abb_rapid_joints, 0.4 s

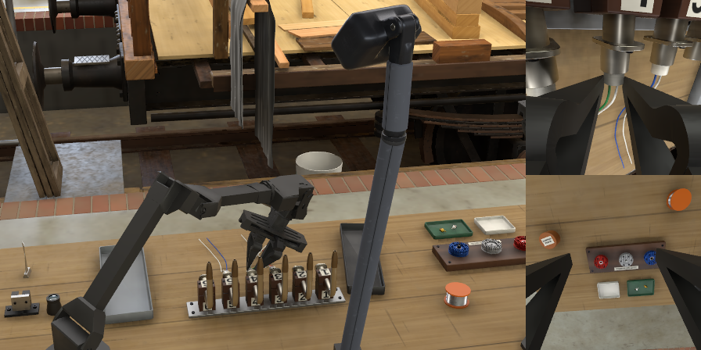R joints 0 -18 90 0 110 -1, 300 -470 323, -3 0 -100, -3 100 0, 66. L joints 55 44 60 -16 102 58, 366 125 57, -2 49 -87, -4 87 49, 15. Camera -1116 296 981, 90 -12 -43, -13 -99 1
T_ROB_R: MoveAbsJ [0.1,-18.5,90.0,-0.1,110.1,-1.5], vmax, fine, tool0;
T_ROB_R: g_MoveTo 66.0;
T_ROB_L: MoveAbsJ [55.1,43.8,59.6,-15.6,101.7,58.0], vmax, fine, tool0;
T_ROB_L: g_MoveTo 14.5;

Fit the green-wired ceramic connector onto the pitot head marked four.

T_ROB_L: MoveAbsJ [55.6,43.6,59.7,-15.8,102.0,58.5], vmax, fine, tool0;
T_ROB_L: g_MoveTo 8.7;
